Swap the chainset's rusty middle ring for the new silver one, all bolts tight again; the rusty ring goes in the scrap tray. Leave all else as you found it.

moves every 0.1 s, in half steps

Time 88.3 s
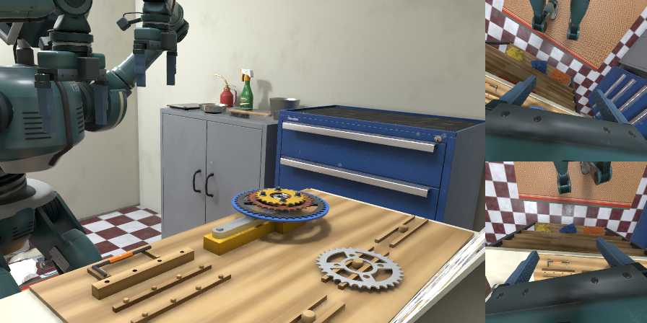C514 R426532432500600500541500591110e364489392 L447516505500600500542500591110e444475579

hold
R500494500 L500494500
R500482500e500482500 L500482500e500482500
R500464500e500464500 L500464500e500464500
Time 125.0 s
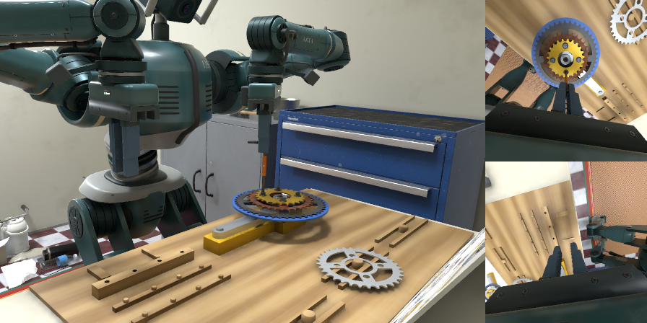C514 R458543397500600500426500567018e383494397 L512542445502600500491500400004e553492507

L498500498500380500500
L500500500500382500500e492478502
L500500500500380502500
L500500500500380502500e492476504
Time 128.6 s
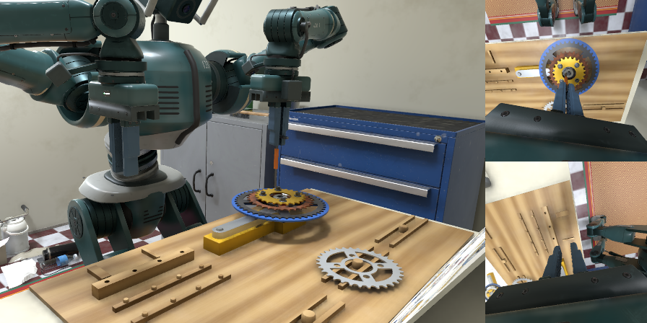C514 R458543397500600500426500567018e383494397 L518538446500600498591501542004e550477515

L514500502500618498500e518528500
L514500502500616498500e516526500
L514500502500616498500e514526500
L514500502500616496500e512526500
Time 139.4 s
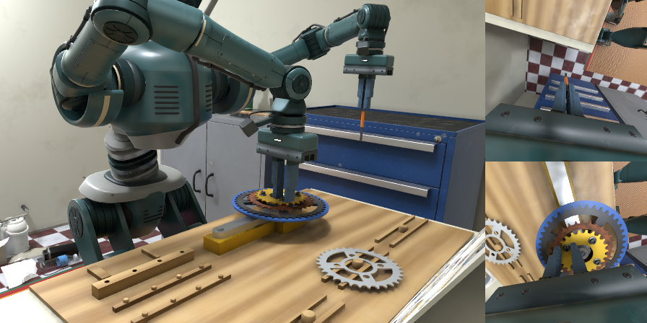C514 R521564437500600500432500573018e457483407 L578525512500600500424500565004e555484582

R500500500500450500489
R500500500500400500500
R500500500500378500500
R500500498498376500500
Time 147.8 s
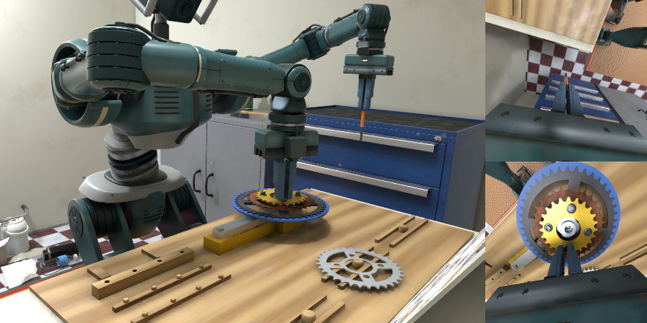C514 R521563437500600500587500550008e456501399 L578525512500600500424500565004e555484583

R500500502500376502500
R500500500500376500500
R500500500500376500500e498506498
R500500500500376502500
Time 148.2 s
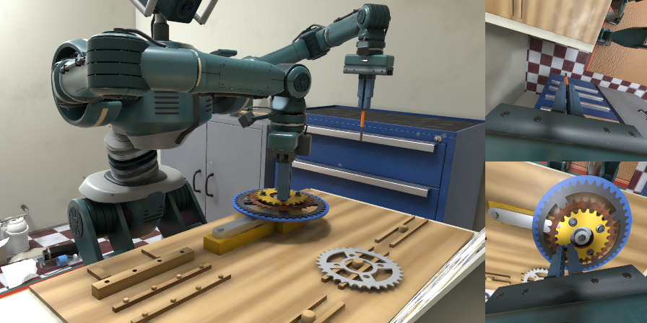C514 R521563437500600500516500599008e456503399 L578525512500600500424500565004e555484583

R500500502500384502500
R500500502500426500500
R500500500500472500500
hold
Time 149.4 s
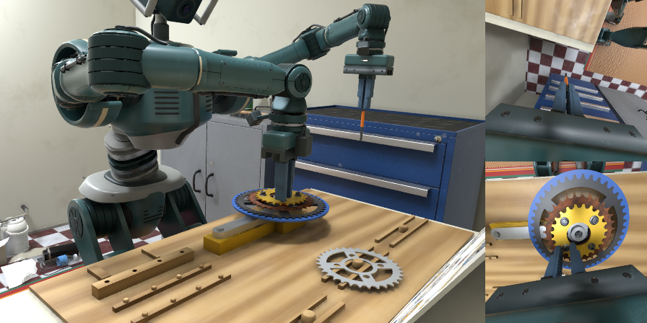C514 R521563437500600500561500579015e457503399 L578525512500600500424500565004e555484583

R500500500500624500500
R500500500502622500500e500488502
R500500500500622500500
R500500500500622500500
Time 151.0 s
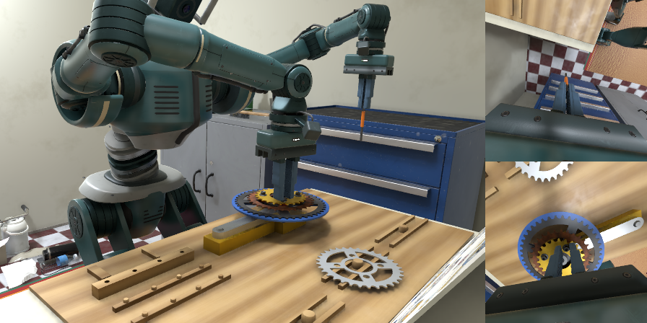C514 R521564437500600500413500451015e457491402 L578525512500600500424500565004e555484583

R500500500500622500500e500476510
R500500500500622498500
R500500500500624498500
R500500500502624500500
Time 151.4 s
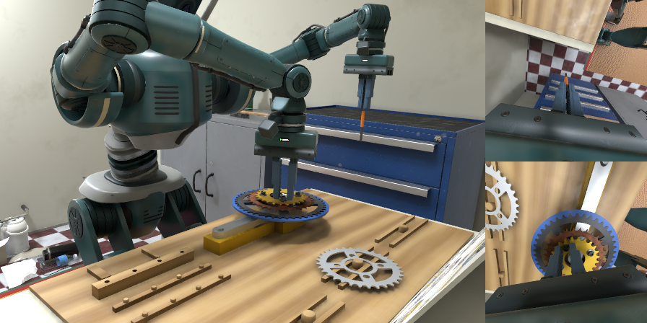C514 R521564437500600500403500526015e457487405 L578525512500600500424500565004e555484583

R500498500502614500500
R500500500500572500500
R500500500500528500500
hold
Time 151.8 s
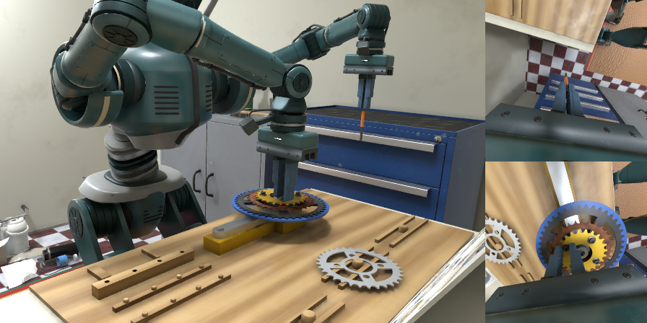C514 R521563437500600500432500573015e457484406 L578525512500600500424500565004e555484583

hold
R500500500500450500493
R500500500500400500500
R500500498500378500500e498518490
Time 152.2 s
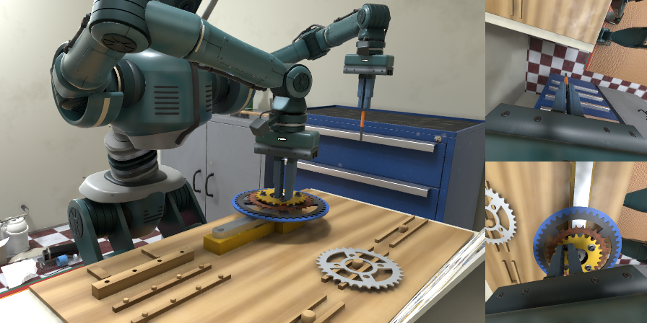C514 R521563437500600501406500535009e457486405 L578525512500600500424500565004e555484583

R500500498498376500500
R500500500498376500500
R500500500500376500497
R500500500500378500500
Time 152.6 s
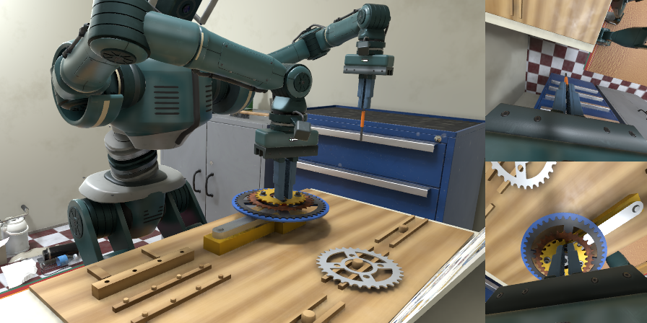C514 R521563437500600500414500449008e457490403 L578525512500600500424500565004e555484583

R502500500500376500500
R502500500500376500500
R502500500500376500500e500512496
R502500500500378500500
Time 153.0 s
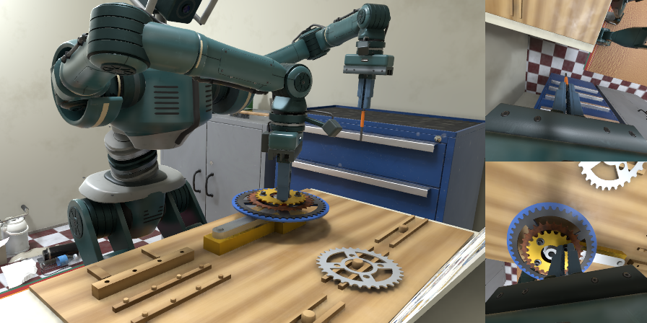C514 R521563437499600500485500401008e457494401 L578525512500600500424500565004e555484583

R502500500500376500500
R502500500500376500500
R502500500500376500500
R500500500500376500500e498510496
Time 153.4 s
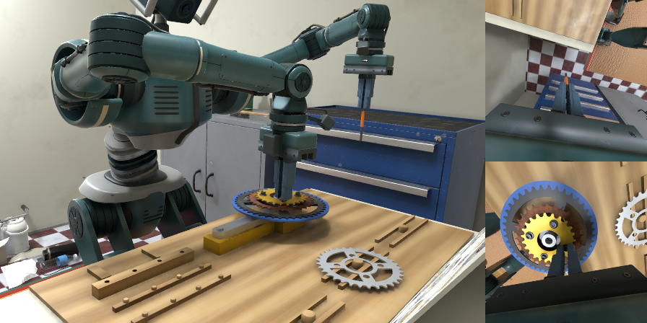C514 R521563437499600500559500419008e457498400 L578525512500600500424500565004e555484583

R500500502500376500500
R500500502500376500500
R500500502502376500500
R500500502502376500500
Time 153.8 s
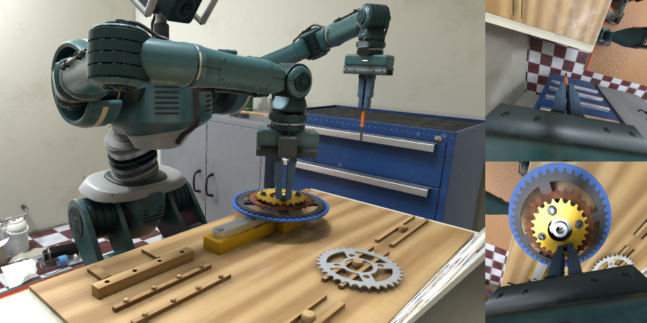C514 R521563437500600500600500507008e456500400 L578525512500600500424500565004e555484583

R500500502500376500500e502506500
R500500502500376500500
R500500502500376500500
R500500502500376502500
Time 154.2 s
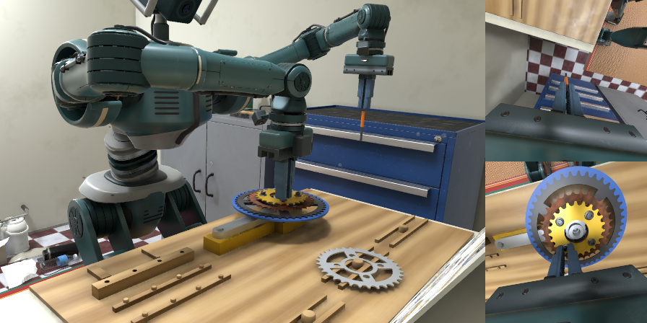C514 R521563437500600500557500582008e456502399 L578525512500600500424500565004e555484583

R500500502500376502500
R500500500500376500500e502506500
R500500500500384500500
R500500500500426500500
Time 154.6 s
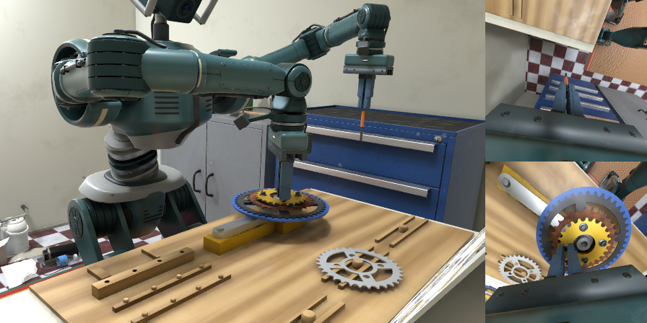C514 R521563437500600500477500597008e457504399 L578525512500600500424500565004e555484583

R500500500500470500500
hold
hold
R500500500500508500507
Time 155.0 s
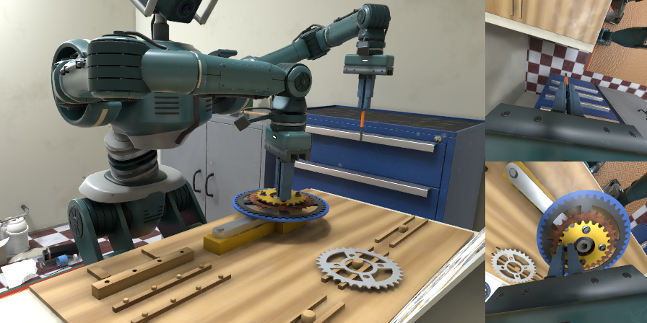C514 R521563437500600500472500596008e457504399 L578525512500600500424500565004e555484583

R500500500500520500500
R500500500500558500500
R500500500500596500500
R500500500500618500500
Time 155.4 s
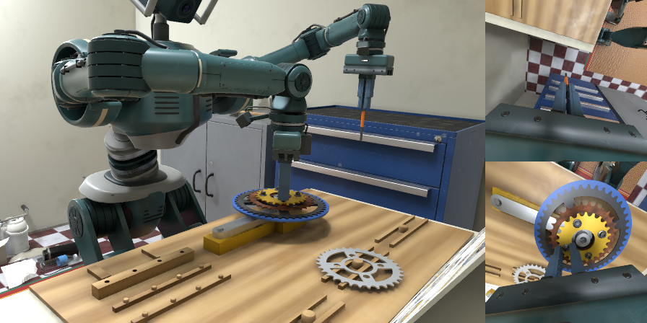C514 R521563437500600500521500598015e457504399 L578525512500600500424500565004e555484583

R500500500500622500500e500488502
R500500500500622500500
R500500500500622500500
R500500500500624498500e498486502
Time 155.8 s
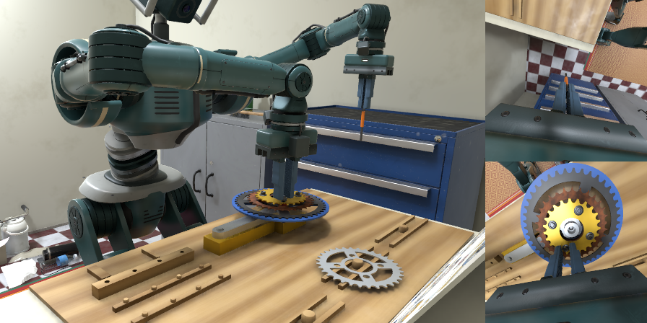C514 R521563437499600500589501546015e457502399 L578525512500600500424500565004e555484583

R500500500500622498500
R500498500500622500500
R500500500502622500500
R500500500500624498500
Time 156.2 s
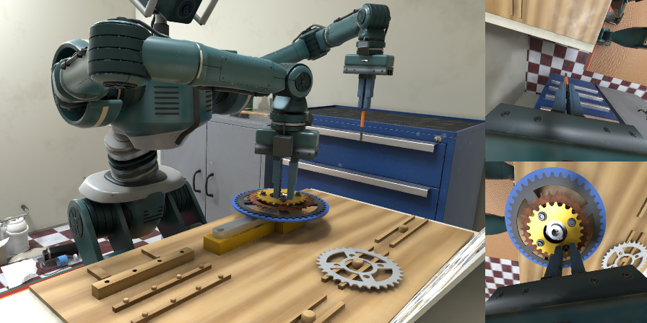C514 R521563437500600500592500460015e457499400 L578525512500600500424500565004e555484583

R500500500500624500500e500482504
R500500500500622500500
R500500500500622500500
R500500500500622498500
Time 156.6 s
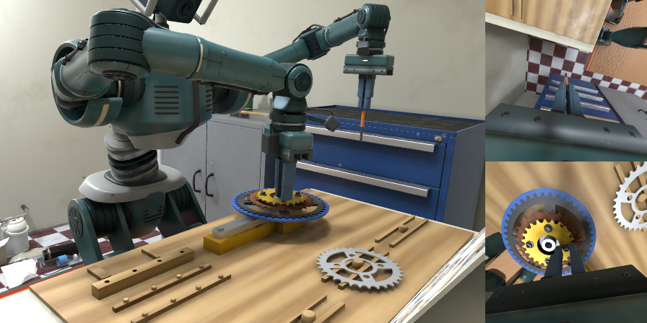C514 R521563437500600500526500404015e457496401 L578525512500600500424500565004e555484583

R500500500500622500500
R500500500500622500500
R500500500500622500500e500476508
R500500500500622500500
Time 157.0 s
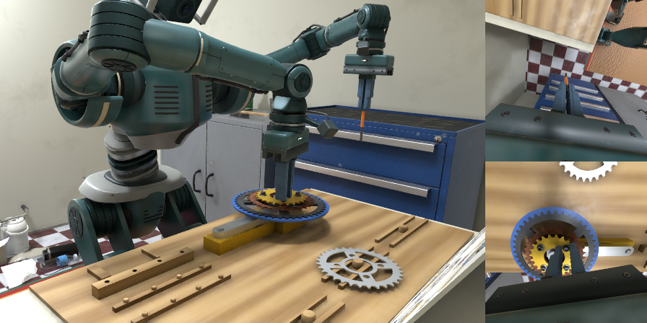C514 R521563437500600500442500418015e457493402 L578525512500600500424500565004e555484583

R500498500500622498500
R500500500500624500500
R500500500500624500500
R500500500500622500500
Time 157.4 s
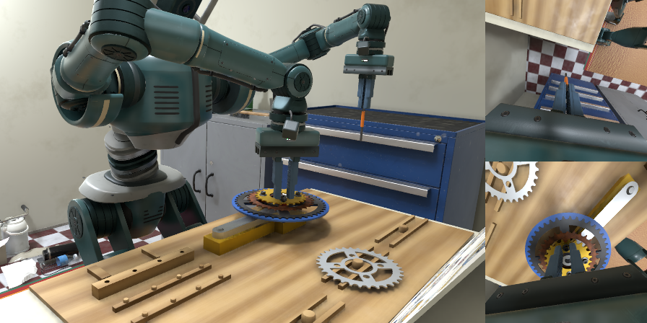C514 R521563437500600500400500493015e457489403 L578525512500600500424500565004e555484583

R500500500500622500500
R500500500500622500500
R500500500500616500500e502472514
R500498500500574500500
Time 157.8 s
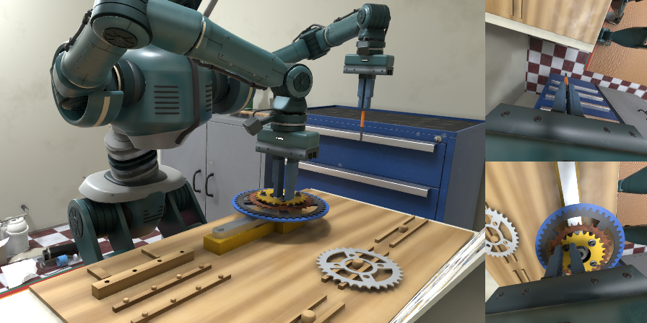C514 R521563437499600500428500569015e457484406 L578525512500600500424500565004e555484583

R500498500500528500500
hold
hold
R500500500500450500485
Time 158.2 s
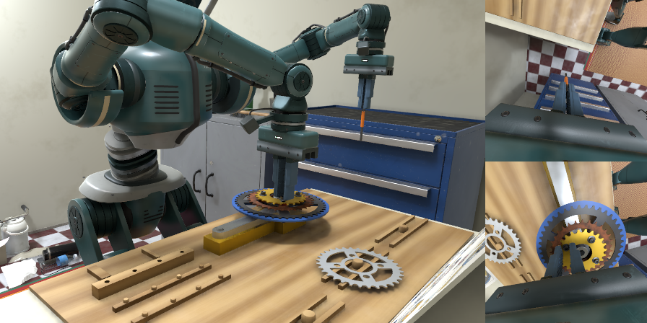C514 R521563437499600500431500573015e457483406 L578525512500600500424500565004e555484583

R500500500500400500500
R500502500500378500500
R500502500500376500500
R500502500500376500500
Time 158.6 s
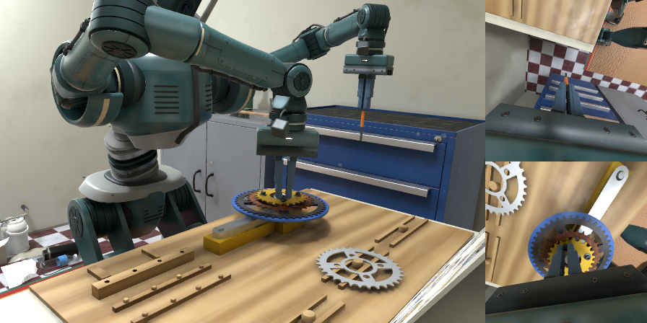C514 R521563437500600500400500492008e457488404 L578525512500600500424500565004e555484583

R500502500500376500500
R500502500500376500500
R502502500500376500500e500514496
R502502500500376500500
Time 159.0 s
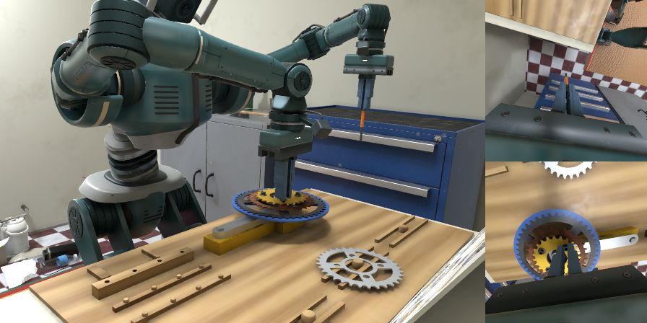C514 R521563437500600500445500417007e457492402 L578525512500600500424500565004e555484583

R502502500500378500500
R502502500500376500500
R502502500500376500500
R502502500500376500500
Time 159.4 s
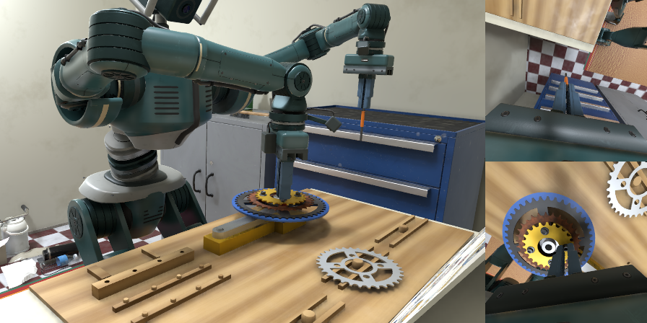C514 R521563437499600500530500404007e457496401 L578525512500600500424500565004e555484583

R502502500500376500500e498510496
R502502502500376500500
R502502502500376500500
R502502502500376500500
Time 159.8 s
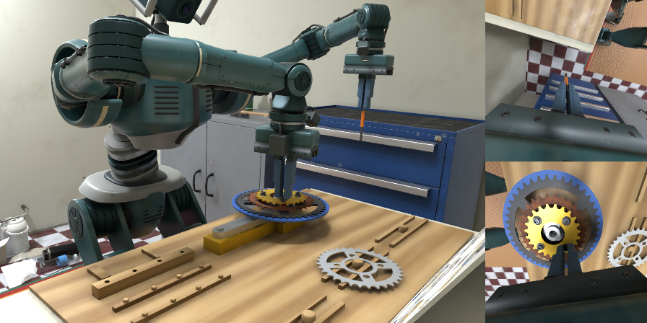C514 R521563437500600499593500463007e457499400 L578525512500600500424500565004e555484583

R500502502500376500500
R500502502500376500500e500508498
R500502502500376502500
R500502502500376502500
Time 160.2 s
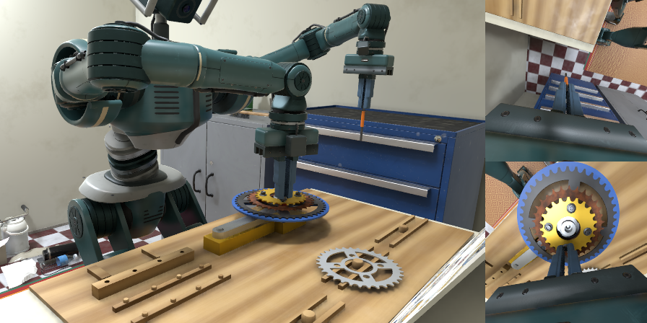C514 R521563437500600499587500550007e456501399 L578525512500600500424500565004e555484583

R500502502500376502500
R500502502502376502500
R500502502500376502500e502508500
R500502500500376500500
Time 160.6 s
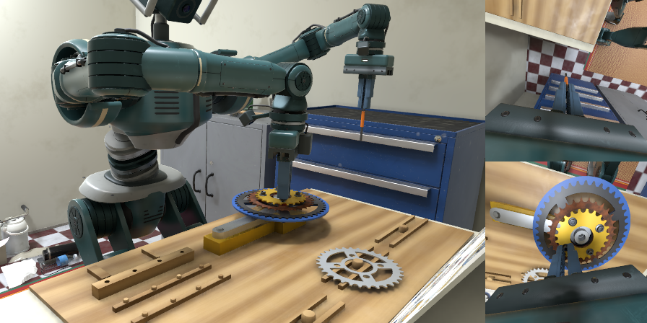C514 R521563437500600500516500599007e457504399 L578525512500600500424500565004e555484583

R500502500500384500500
R500502500500426500500
R500502502500470500500
hold
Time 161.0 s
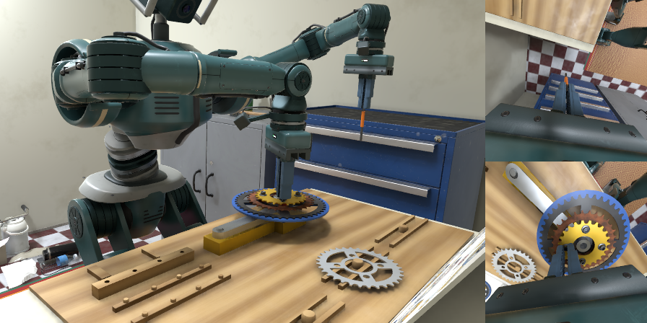C514 R521563437500600500471500596007e457505399 L578525512500600500424500565004e555484583

hold
R500502500
R500498500
R500494500
R500488500
R500488500
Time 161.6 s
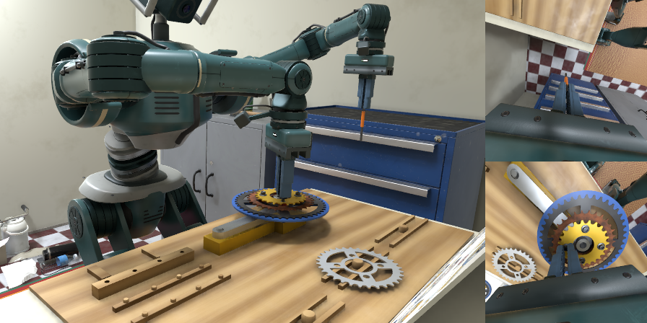C514 R521562437500600500471500596007e456504399 L578525512500600500424500565004e555484583

R500492500
hold
hold
hold
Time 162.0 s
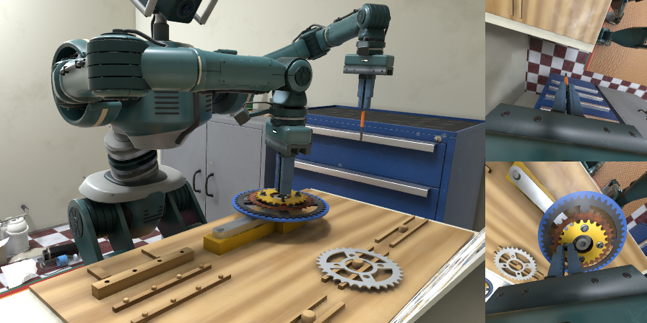C514 R521561437500600500472500596007e456504399 L578525512500600500424500565004e555484583

R476488478500546500500
R450476454500590500500e440476471
R431480435500610500500
R423494431500608500500
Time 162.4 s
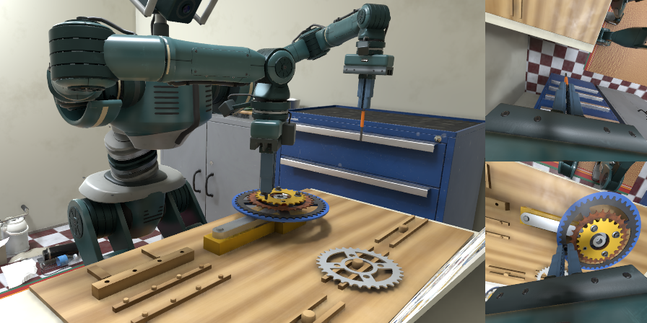C514 R511557427500600500532500595007e446501394 L578525512500600500424500565004e555484583

R421500427502608500500
R421500425502608500500
R421500427500608502500e404496483
R419500427500610502500
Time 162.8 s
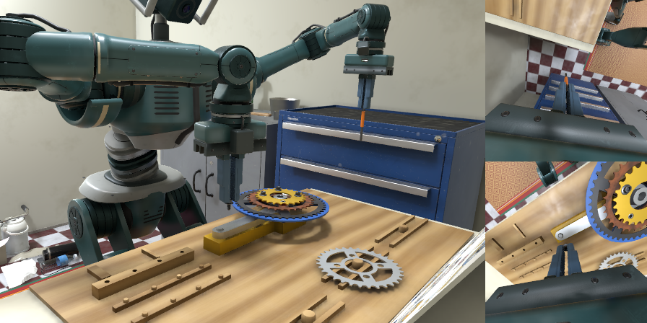C514 R494557411500600500590500545007e425501388 L578525512500600500424500565004e555484583

R421498427500610500500
R421500427500608500500
R421500427500608500500
R421500427500608502500e414510511
